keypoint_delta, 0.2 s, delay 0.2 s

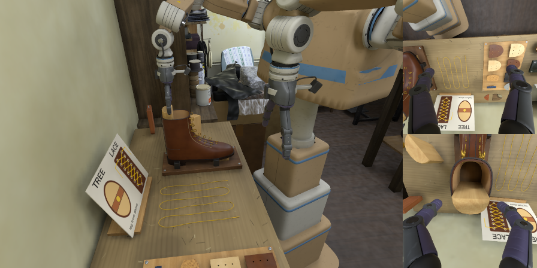R -140 352 821, -3 100 0, 10 0 -99, 100, tips 0 -59 146, 0 58 147. L 167 307 490, 0 100 0, 8 1 -100, 126, tips 0 75 146, 0 -74 147. Base. Camera 642, -2 51 86, 100 5 0

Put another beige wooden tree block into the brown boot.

R522431552441500479573501524i500500500 L501500499 B500500500
